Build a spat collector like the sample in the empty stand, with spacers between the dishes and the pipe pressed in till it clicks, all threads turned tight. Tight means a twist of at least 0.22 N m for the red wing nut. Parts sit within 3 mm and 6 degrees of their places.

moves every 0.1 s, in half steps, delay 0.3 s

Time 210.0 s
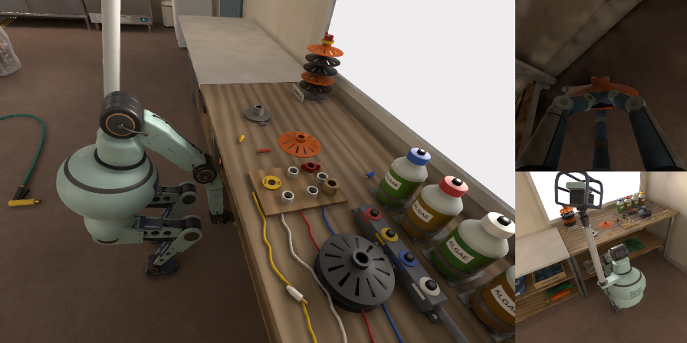C542 R531797476584547528470582451000t500492644i506501644m492504645e466682454

R492500506
R491502504500498500500m525485480
R489502506
R489500506502498499500
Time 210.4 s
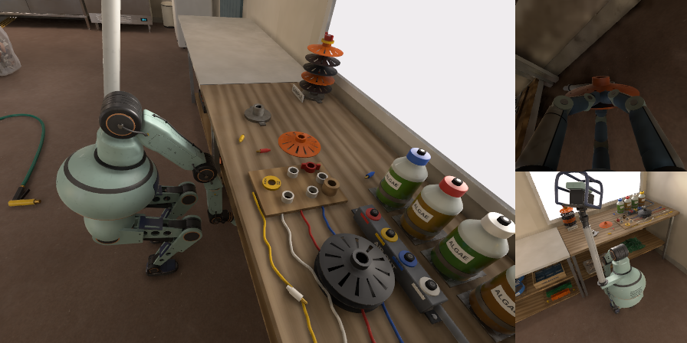C542 R529797477583547529470582451000t500492644i506501644m492504645e466682455

R491500504
R491500504
R491500504500498500500
R492500506
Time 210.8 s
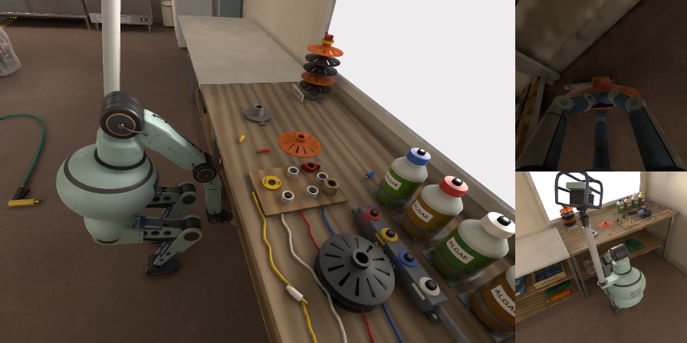C542 R527798478583547530471583451000t500492644i506501644m492504645e465683455

R489500506
R489500506
R489500506502498499500
R491500504
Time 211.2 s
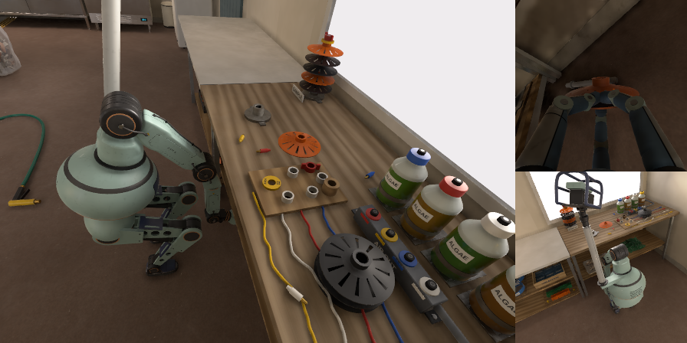C542 R525798480583547531472583451000t500492644i506501644m492504645e465682456

R492500503m524485480
hold
hold
R500500500
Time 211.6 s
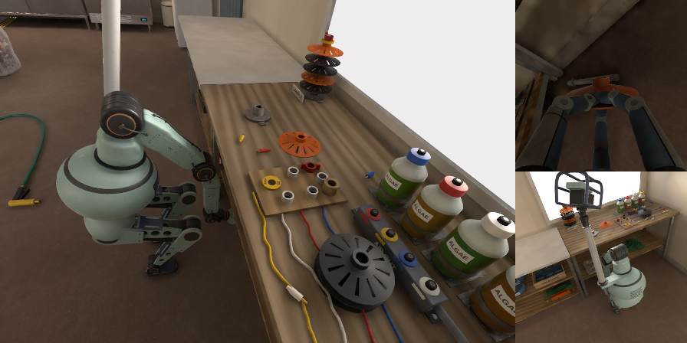C542 R523798481583546532473583451000t500492644i506501644m492504645e465683457

hold
R500498500
R502496499
R504492502502500496500
R508488504502500493500
R515484504501500492500
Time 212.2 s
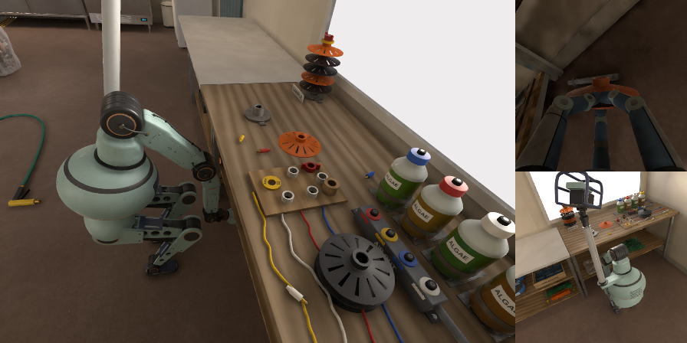C542 R523797481583546532473583451000t500492644i506501644m492504645e465682457

R524482499501500492500
R531486495502502493500
R536492491502504496500
R533498488500504500500
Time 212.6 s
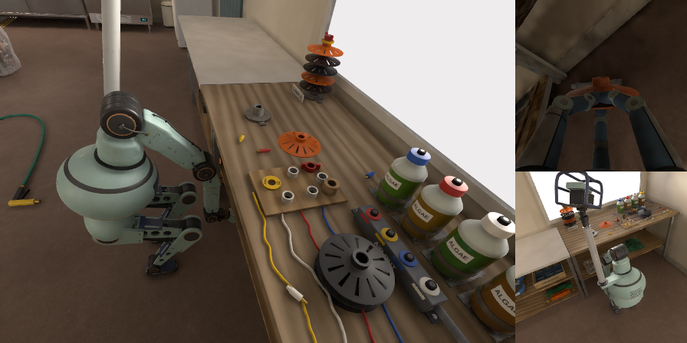C542 R526794481585541532477585452000t500492644i506501644m492504645e465682457

R532500486497504502500
R530504487496504505500
R520512490496502508500
R510518493497502510500
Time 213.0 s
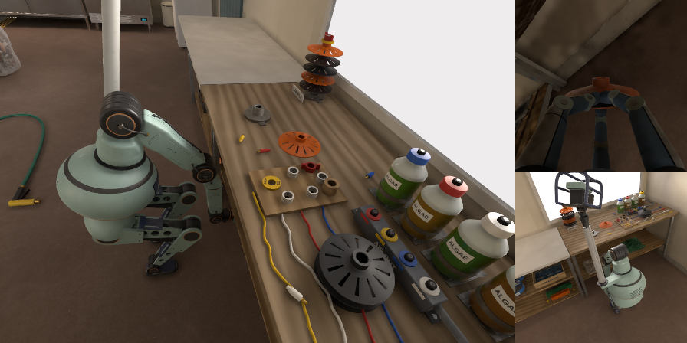C542 R534793478587540530477585453000t500492644i506501644m492504645e466683455

R498520494497502512500
R492518496497500510500
R493512498498500507500
R494508499498500504500
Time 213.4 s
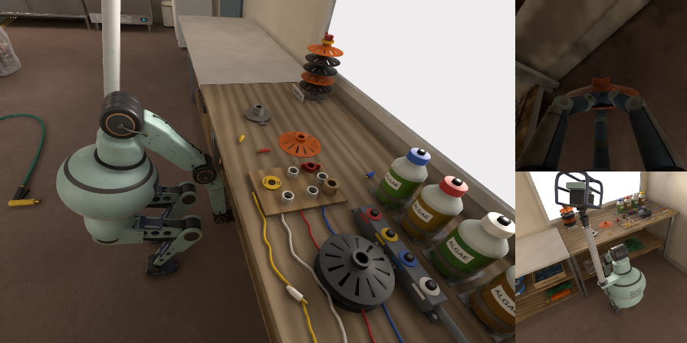C542 R536797477584547527470582451000t500492644i506501644m492504645e466683454

hold
hold
hold
R500500503
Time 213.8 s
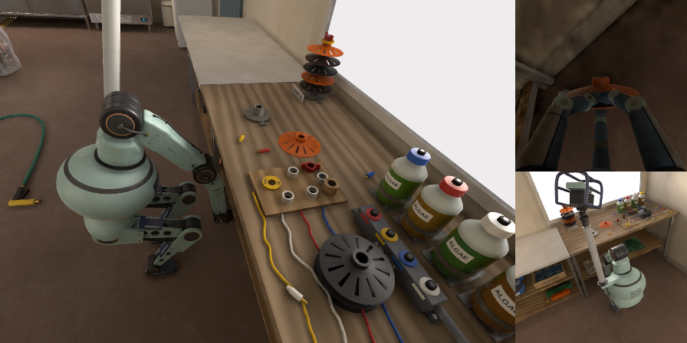C542 R535799476582550527467580450000t500492644i506501644m492504645e466683454

R498500504
R496500508500498500500
R492500513500496500500
R489500518501496502500
R487500520503496500500
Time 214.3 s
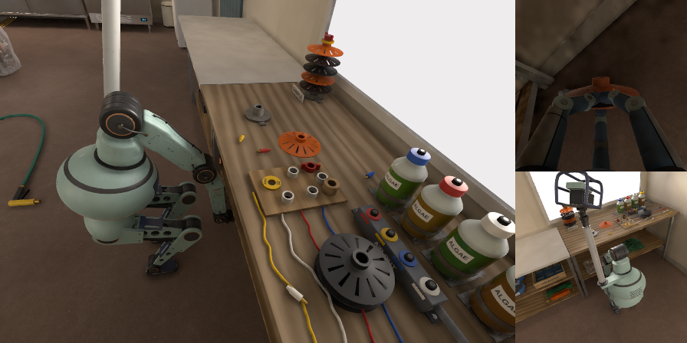C542 R535799477582550527467580450000t500492644i506501644m492504645e466683454

R484502519
R483502517500496500500
R480500517500496500500
R479500515502496499500
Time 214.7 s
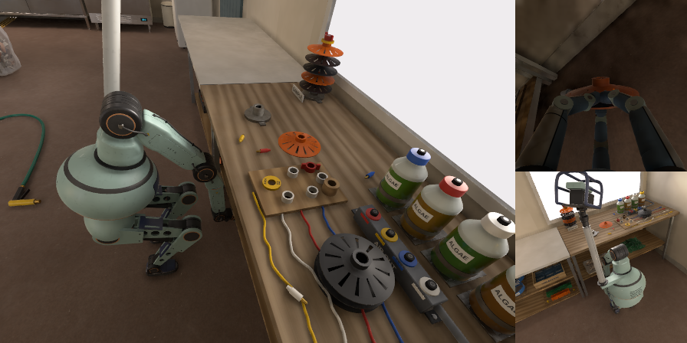C542 R532799481581550530468581450000t500492644i506501644m492504645e465683456

R481500514502496499500
R480500513502496499500
R480500513
R478500514503496500500
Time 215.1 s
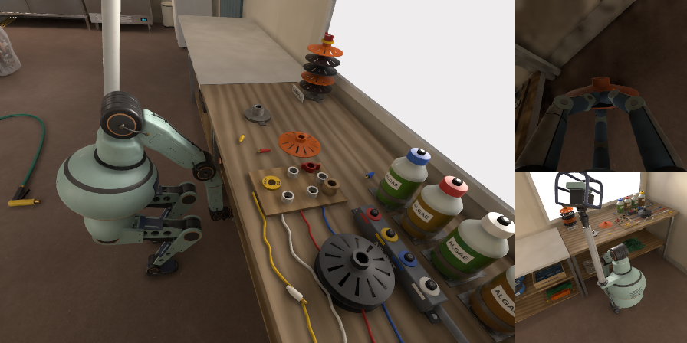C542 R527799485580550533470581449000t500492644i506501644m492504645e465682458

R478500514
R478500511500496500500
R482500509
R483502507502498499500
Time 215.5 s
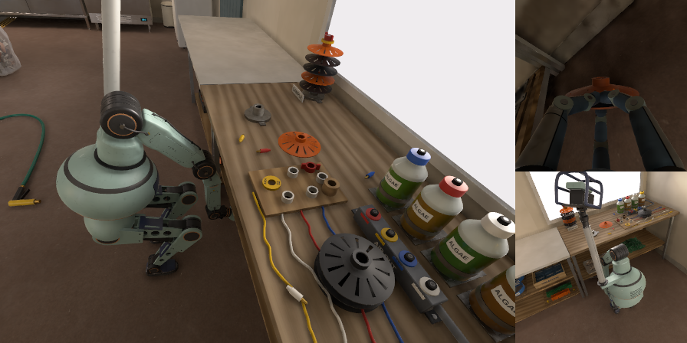C542 R523799488579549535471582450000t500492644i506501644m492504645e464682460

R488502507
R494500505
Rm524484480
hold
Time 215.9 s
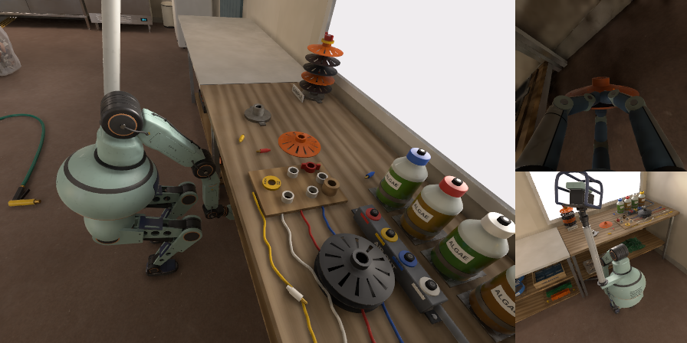C542 R519799490579549537473582450000t500492644i506501644m492504645e463683461

hold
hold
hold
hold
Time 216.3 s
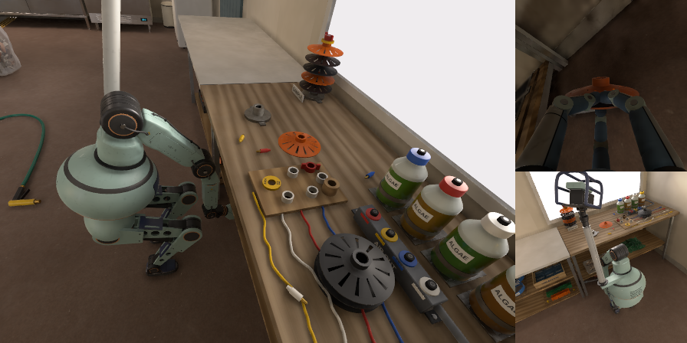C542 R519799490579549537473582450000t500492644i506501644m492504645e463683462

hold
hold
hold
hold
